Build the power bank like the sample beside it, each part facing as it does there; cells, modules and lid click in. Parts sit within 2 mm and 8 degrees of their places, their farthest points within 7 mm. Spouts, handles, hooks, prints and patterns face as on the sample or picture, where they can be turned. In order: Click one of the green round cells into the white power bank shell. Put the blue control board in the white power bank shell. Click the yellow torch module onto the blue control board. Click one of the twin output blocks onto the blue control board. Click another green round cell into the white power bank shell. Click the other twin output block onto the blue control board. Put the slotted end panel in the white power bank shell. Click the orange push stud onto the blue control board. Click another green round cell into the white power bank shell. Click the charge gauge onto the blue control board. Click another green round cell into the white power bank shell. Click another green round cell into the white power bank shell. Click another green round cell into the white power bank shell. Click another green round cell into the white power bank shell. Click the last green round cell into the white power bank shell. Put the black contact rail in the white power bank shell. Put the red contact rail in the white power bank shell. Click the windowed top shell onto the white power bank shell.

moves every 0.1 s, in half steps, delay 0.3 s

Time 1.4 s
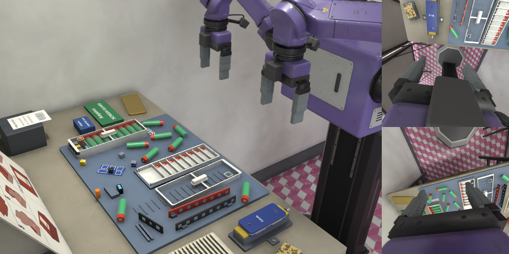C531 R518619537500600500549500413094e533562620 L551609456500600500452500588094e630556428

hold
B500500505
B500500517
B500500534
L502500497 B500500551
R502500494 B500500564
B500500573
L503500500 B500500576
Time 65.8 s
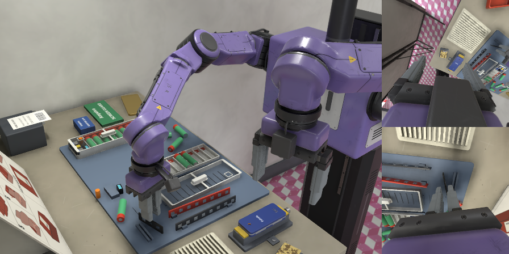C531 R476662429500600500436500423015e505591506 L539609388500600500421500561094e622561401

R496510502
R496518502
R497522500
R500520500
hold
R500506500
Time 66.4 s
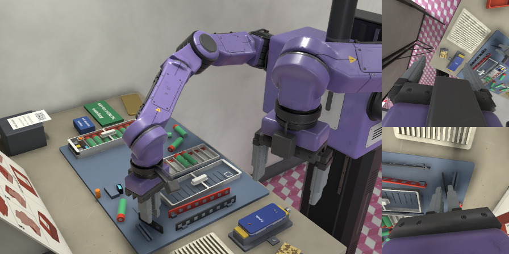C531 R476664429500600500437500422015e505592506 L539609388500600500421500561094e622561401

hold
hold
hold
R500500500500500500485
hold
hold
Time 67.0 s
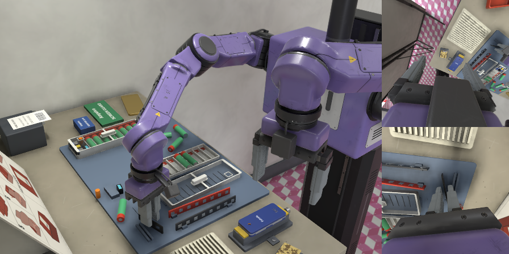C531 R476666429500600500437500422015e504593506 L539609388500600500421500561094e622561401

hold
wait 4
R500494500
R502486501
R500472507
R498460520500502500500
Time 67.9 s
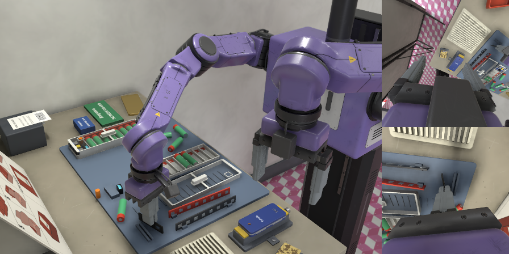C531 R476666429500600500437500422001e504593506 L539609388500600500421500561094e622561401

R491458550500508500500e477440553
R486464586500516500500
R480478621500524500500
R476490643501528498500
R475496655501528498500
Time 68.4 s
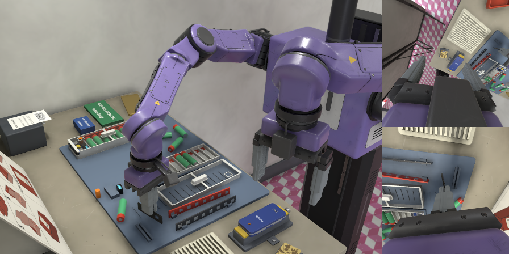C531 R475660435499600500434500425001e501585513 L539609388500600500421500561094e622561401

R477500653501528498500
R482500635501524498500
R486502608501520498500
R490500569503514500500
R492502539
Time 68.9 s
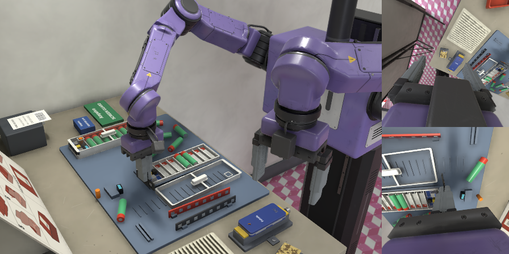C531 R470658462500600499422499437001e494575535 L539609388500600500421500561094e622561401

R497500515
hold
hold
R499504502
R500508500e501498496
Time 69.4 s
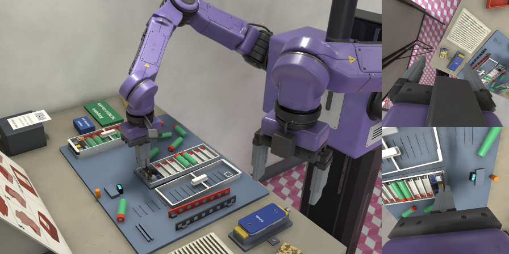C531 R469658474500600500417500444001e492572548 L539609388500600500421500561094e622561401

R500512500e501500496
R500510500e501500496
R500508500
hold
hold
hold
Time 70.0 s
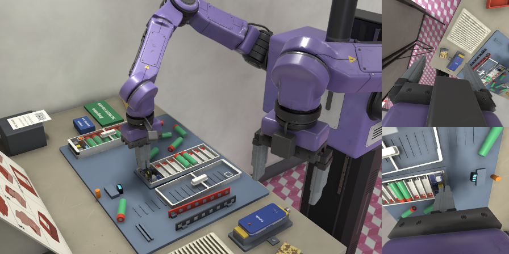C531 R469660474500600501417500444001e492572548 L539609388500600500421500561094e622561401

R500500500503500502500
R498500499505502503500
R498502499508502506500
R498504499508500506500
R500506500507500505500
R500508500
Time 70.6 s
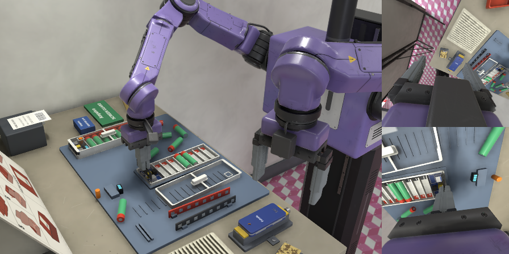C531 R468660474499600502417500444001e493572546 L539609388500600500421500561094e622561401

R500510500
R499510502
R502508501
R503506502
hold
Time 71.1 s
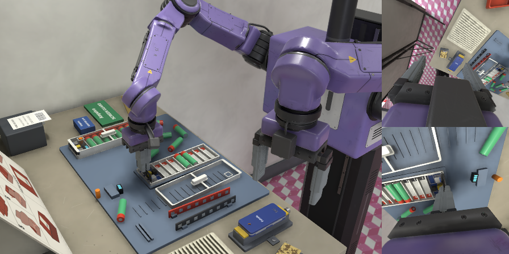C531 R468662474496600506417500444001e493572544 L539609388500600500421500561094e622561401

R504504501
R503502500
R504502498
R502504497
R501506498
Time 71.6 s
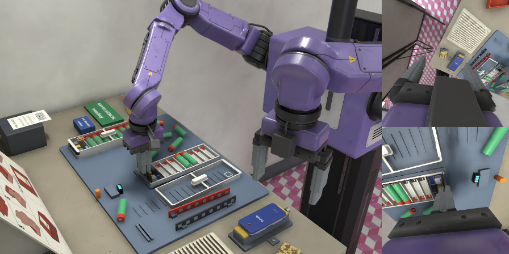C531 R469663474496600506417500444001e493572544 L539609388500600500421500561094e622561401

hold
R498504499
hold
R498504499
R498506499497500498500
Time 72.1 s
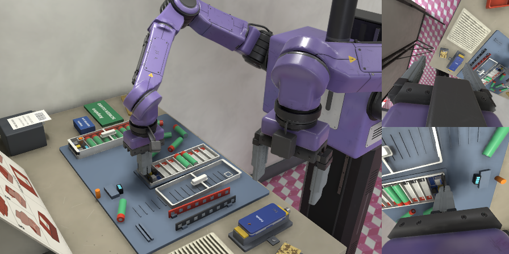C531 R469664474496600506417500444001e493573543 L539609388500600500421500561094e622561401

R499510502493500495500
R499510502490500493500
R499510502491500496500
hold
hold
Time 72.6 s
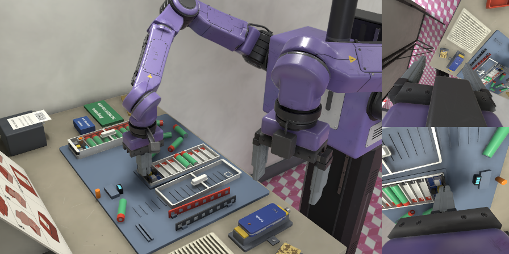C531 R469665474498600504417500444001e492574545 L539609388500600500421500561094e622561401

hold
hold
R500500500501500498510
R500498500500500500507
R500494500
R500488500500500500500
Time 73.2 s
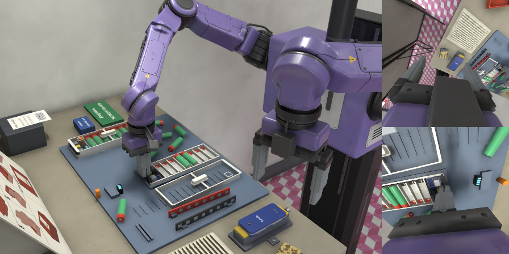C531 R469666474499600500417500444001e491575546 L539609388500600500421500561094e622561401

R495478497
R485470490
R458472473
R429480454500500500517
R399490435
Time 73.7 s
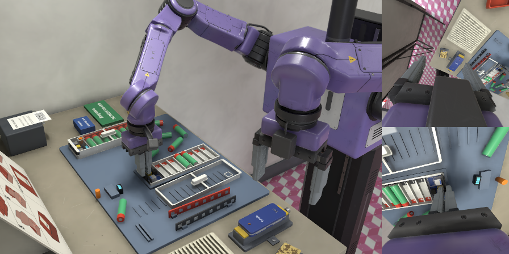C531 R468664474500600500417500444007e491574547 L539609388500600500421500561094e622561401

R383498423
R387500424
R404502434
R437500457
R466500476
